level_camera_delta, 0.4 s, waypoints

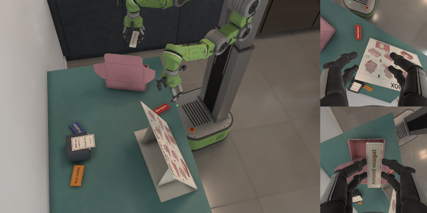R -95 1087 1271, 0 100 0, 100 0 -9, 30, tips 19 -21 147, 18 25 146, -18 24 146, -18 -23 146. L 90 1107 910, 0 100 1, 63 1 -78, 75, tips 19 45 147, 18 -46 147, -18 -46 147, -18 46 147. Base. Camera 1428, 3 80 60, 100 -4 0

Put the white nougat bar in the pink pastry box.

R500499505500500500485t500507498i500489497m500490497r500508498 L500498505500500500499t500500500m500500500r500500500
